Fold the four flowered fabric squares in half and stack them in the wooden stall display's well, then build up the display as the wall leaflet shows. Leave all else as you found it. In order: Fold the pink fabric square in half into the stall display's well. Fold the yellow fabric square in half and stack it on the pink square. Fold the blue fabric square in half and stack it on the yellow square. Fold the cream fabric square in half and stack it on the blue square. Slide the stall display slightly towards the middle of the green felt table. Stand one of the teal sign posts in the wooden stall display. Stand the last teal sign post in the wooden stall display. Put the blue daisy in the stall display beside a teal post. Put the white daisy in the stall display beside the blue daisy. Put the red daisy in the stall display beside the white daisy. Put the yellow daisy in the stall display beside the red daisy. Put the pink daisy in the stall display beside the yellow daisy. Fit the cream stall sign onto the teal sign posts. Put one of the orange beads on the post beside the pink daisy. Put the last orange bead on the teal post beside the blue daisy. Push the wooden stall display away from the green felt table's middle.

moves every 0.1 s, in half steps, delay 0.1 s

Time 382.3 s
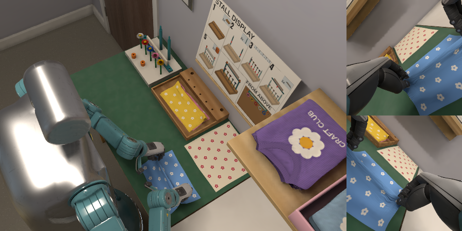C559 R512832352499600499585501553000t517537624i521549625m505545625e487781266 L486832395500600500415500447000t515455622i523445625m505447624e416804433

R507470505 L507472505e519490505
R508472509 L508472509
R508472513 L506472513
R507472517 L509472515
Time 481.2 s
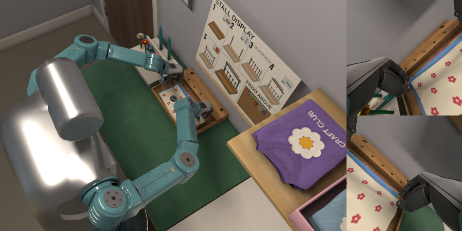C559 R536830444502600501585498552012t515533625i521560625m504560625e510768359 L506830493501600501414501448012t515467624i521440625m504440626e415765485

R464494456e525504459 L441494486498500502500
R464500458e520504464 L447500487
R465504464 L453504488
R468506467 L457506487
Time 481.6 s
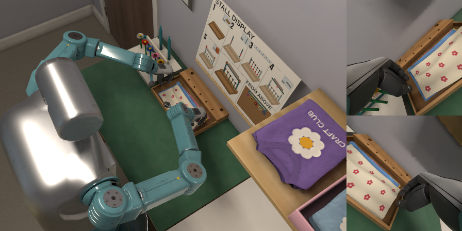C559 R528829435501600501585499552012t515533625i521560625m504560625e516769350 L494829491500600500414500448012t515467624i521440625m504440626e404763489

R473506472 L463504488
R478506478 L470504491
R483506483 L477504494
R488504488 L485504495
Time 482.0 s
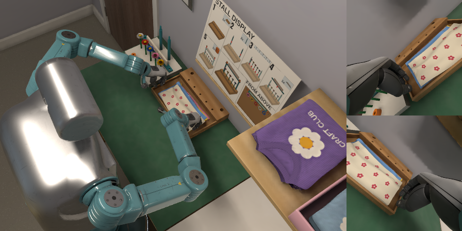C559 R523830429500600501585499552012t515533625i521560625m504560625e517771345 L487830488500600500414500448012t515467624i521440625m504440626e397762489

R493502495 L491504497
L498502498
hold
hold
Lt504498500i501495501m500499500
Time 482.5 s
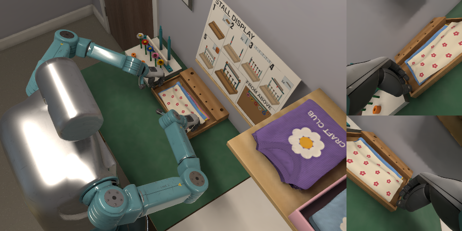C559 R521830428500600500586500552012t515533625i521560625m504560625e517772344 L485830488500600500414500448012t515467624i521440625m504440626e395762490

R500500500 Lt527487496i502474502m500485504
Lt545470484i504444493m500452504
Lt545454469i505429475m500425489
Lt521447458i504445472m501429475
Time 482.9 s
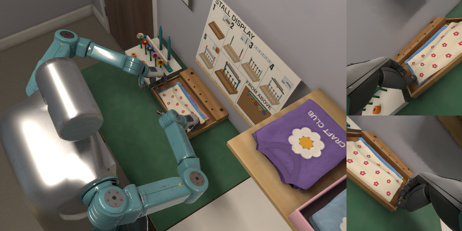C559 R521830428500600500585500552012t515533625i521560625m504560625e517772344 L486830488500600500414500448030t551449617i524400625m503409632e395762490

Lt498455462m501457476
Lt492475478i500491491
Lt495492493i498501500m500497498
Lt498507506i493521518m499517511
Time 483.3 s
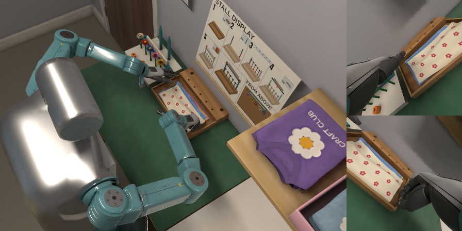C559 R521830428500600500585500552012t515533625i521560625m504560625e517772344 L486830488500600500414500448030t562400576i527358600m504352607e395762490

Lt493521513i490553527m499570516
Lt482534512i493578520m501598483
Lt470543502i497569506m503580456
Lt469538493m502537454
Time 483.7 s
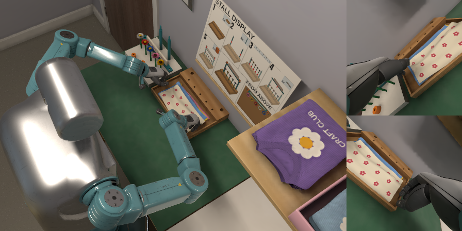C559 R522830428500600500585500552012t515533625i521560625m504560625e517772344 L486830488500600500414500448000t552417588i517410628m504420622e395762490

Lt478525493i501513497
Lt490511498i500501500m500501492
Lt493506497
Rt504502500i501505501m500501500 Li499495501
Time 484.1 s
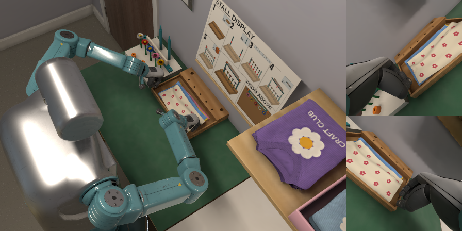C559 R522830428500600500585500552012t515533625i521560625m504560625e517772344 L486830488500600500414500448000t528453586i517453624m506456575e395762490

Rt527512497i502525502m500515504 Lt497502498i500501499
Rt545530484i504554493m500548504 Lt497501497i500501500
Rt545546468i504567479m500575489
Rt521554457i504557470m501572476
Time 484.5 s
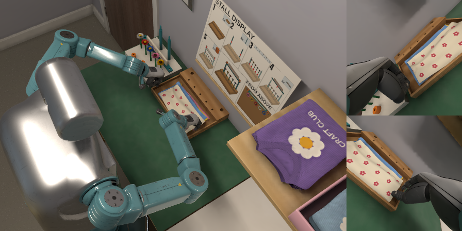C559 R522830428500600500586500552029t551551618i524598625m504591632e517772344 L486830488500600500414500448000t522456582i517452625m506456574e395762490

Rt497544462i502531478m501543476
Rt488527477i501513488
Rt492509493i499500500m500503497
Rt498495504i493478518m499479513
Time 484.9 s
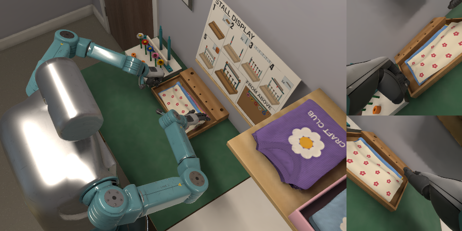C559 R522830428500600500586500552029t559602575i527642599m504648607e517772344 L486830488500600500414500448000t521456580i517452624m506456574e395762490

Rt495479512i490445529m499432517
Rt485465512i493419522m501403485
Rt472456503i498427507m503421457
Rt470461494i500457498m502462456
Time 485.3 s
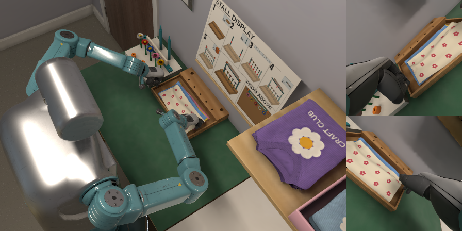C559 R521830428500600500585500552000t551584587i517592627m504581622e517772344 L486830488500600500414500448000t521456580i517452624m506456574e395762490

Rt479474494i501485497
Rt490488496i500496499m500498493
Ri500497499m500500495
R500502498t498498499 L498502500
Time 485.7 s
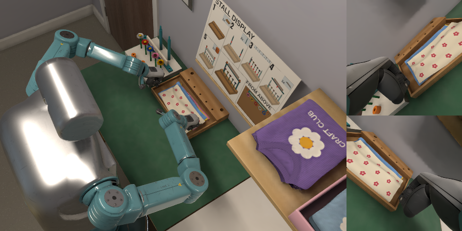C559 R521830428500600500585500552000t523546581i517549625m506543578e517772344 L486830488500600500414500448000t521456580i517452624m506456574e395762490

R499506496 L498506502
R497512496 L496512503
R497518494 L494518501
R495522495 L494522501e500502500
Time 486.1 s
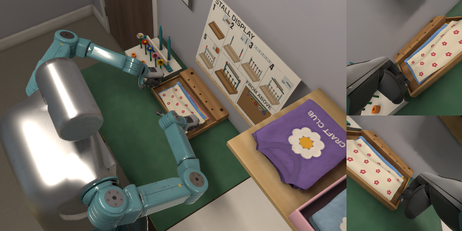C559 R521832428500600500585500552000t521544581i517548624m506544575e517773343 L485831488500600500414500448000t521456580i517452624m506456574e395763489

R495524495 L496526501
R497524496 L498524500
R498522498 L496524499
R498522498 L496522499
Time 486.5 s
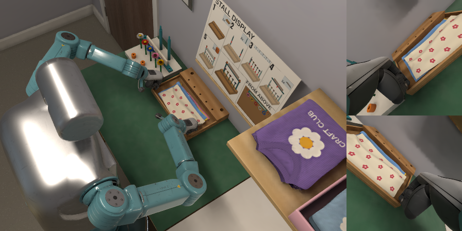C559 R521837427500600500586500552000t521544581i517548624m506544575e516775343 L484837488500600500414500448000t521456580i517452624m506456574e395764489

R498520498e497502505 L498520500
R500516500i500501500 L500516500
R498512500i500501500 L500512500
Ri500501501
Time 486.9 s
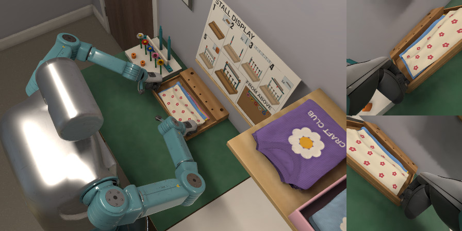C559 R520841426500600500586500552000t521544581i517549625m506544575e515776343 L484841488500600500414500448000t521456580i517452624m506456574e396766488

Ri499503501 L500502500
R500500500i500496499
Ri501496499
Ri500498500
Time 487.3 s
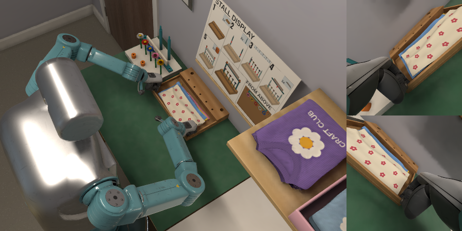C559 R520841426500600500585500552000t521544581i517550625m506544575e515776343 L484842488500600500414500448000t521456580i517452624m506456574e396766488

Ri500497499
R498500498i500497499 L498500498
R495500497 L495500497
R491500494 L491500495
R486500492i501496499 L488498492
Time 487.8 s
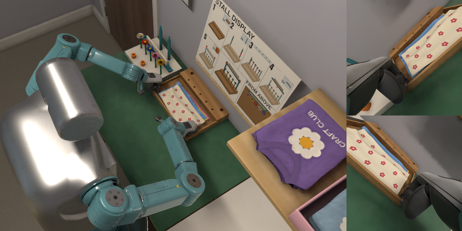C559 R520841426500600500586500552000t521544581i517550625m506544575e515777343 L483842488500600500414500448000t521456580i517452625m506456574e395766488

R484502491498500500500 L486500492
R482502489i501493498 L484500491
R482502489 L484502491
R482502489i501492497 L484502491
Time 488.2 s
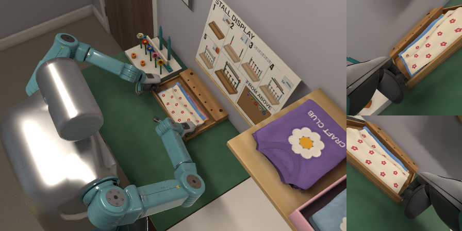C559 R518841425501600500586500552000t521544581i517552626m506544575e515777342 L481841487500600500414500448000t521456580i517448626m506456574e393766488

R484502489i501493498 L486500490i501505498
R484502489 L484500491
R484500491 L484500491
R484500491 L486500490i501506498
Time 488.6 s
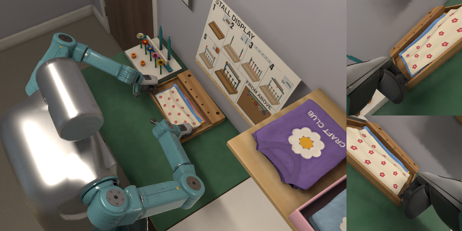C559 R515842423500600500586500552000t521544580i517547624m506544575e515778341 L478841485500600500414500448000t521456580i517450625m506456574e391766488

R486500490i500497499 L486500490
R486500492 L486500492
R487500494 L489500494i501504499
R489500494 L489500494
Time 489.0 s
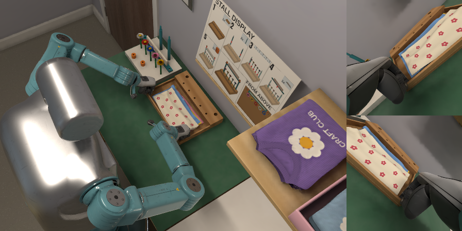C559 R512842421500600500586500552000t521544580i517548624m506544575e514779340 L476841483500600500414500448000t521456580i517450625m506456574e389765488

R491500494 L491500494i501506498
R491500495 L493500495i501508497
Li501509497
hold
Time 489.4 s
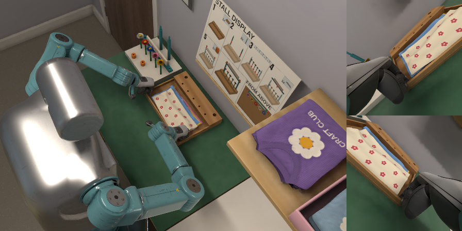C559 R511841421500600500586500552000t521544580i517548625m506544575e514779340 L474841482500600500414500448000t521456580i517450625m506456574e388765488

L498500498i501508497
hold
Ri500497499
R498500500
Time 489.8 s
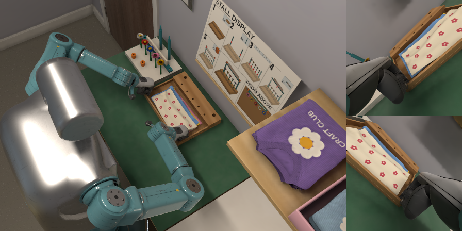C559 R511842420500600499586500552000t521544580i517547624m506544575e514780340 L474841482500600500414500448000t521456580i517453624m506456574e388765488

Ri500498499
R502494502 L502494502i501505498
R505488503 L505488503
R507480503 L505482503
R507474503e513484502 L502476502
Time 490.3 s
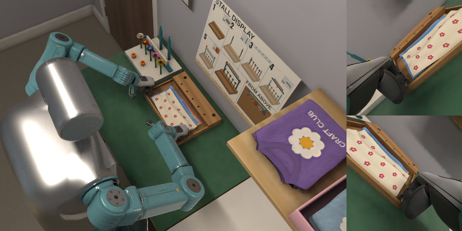C559 R511840421500600500586500552000t521544580i518545623m506544575e514779340 L475840482500600500414500448000t521456580i518455623m506456574e388765488

R508468501i499503501e514480501 L500468502i500502499
R510466500i499504502 L502462502i500499500
R508466499 L501464504i499497501
R508468497 L500468502i499495502
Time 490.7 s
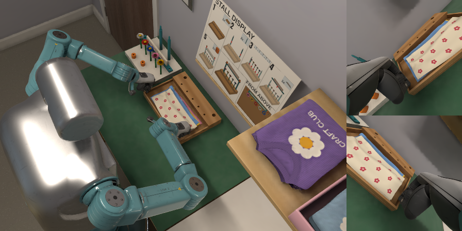C559 R513833421500600500586500552000t521544580i517547624m506544575e517776340 L475833483500600500414500448000t521456580i518457622m506456574e387762489

R505472495 L500474502
R503478495 L500478502
R504484497 L500482502
R504488497i500499500 L500486500
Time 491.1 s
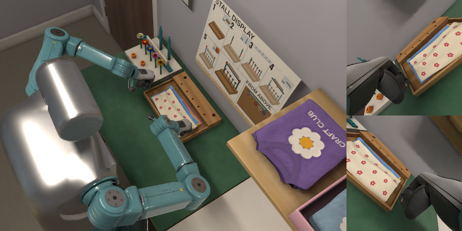C559 R514828420500600500585500552000t521544580i517548625m506544575e519774339 L475828483500600500414500448000t521456580i517453624m506456574e386760490

hold
hold
hold
Li500499500
Lt500500509i499489503m500500505
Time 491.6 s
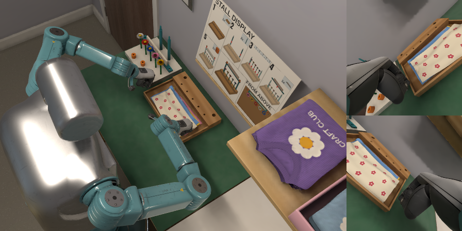C559 R514827420500600500586500552000t521544580i517547624m506544575e519773339 L475827483500600500414500448000t521456580i517453624m506456574e386759490

Ri500501500 Lt498510531i499470505m499496523
Lt496535543i502454502m498474543
Ri500501500 Lt495553532i503455497m499449544
Lt496547513i502474496m500443526
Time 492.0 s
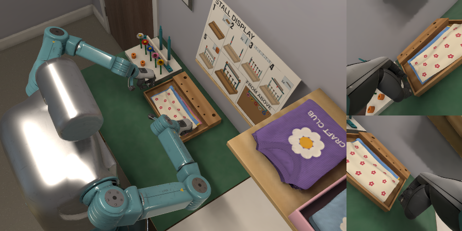C559 R514827420500600500586500552000t521544580i518546624m506544575e519773339 L475827483500600500414500448028t518474619i517417629m505444609e386759490

Ri500502501 Lt499525500i503483496m499461508
Ri500502501 Lt500510498m500482500
hold
hold
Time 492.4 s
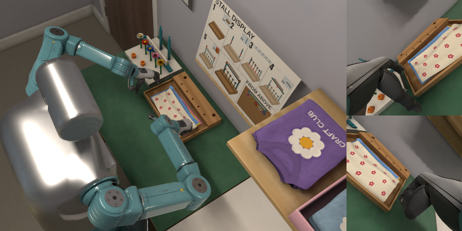C559 R514827420500600500586500552000t521544580i518547624m506544575e519773339 L475827483500600500414500448096t515511623i521396625m504395626e386759490

hold
L498500500500500498500t500498501i500501500
R504498497502500502500 L498498502499498496500t500489501i500506501m500506500
R508496497504498501500 L498494502499496496500t500484501i500511501m500511500
R511494494504498501500 L499490504499492494500i500514501m500511500
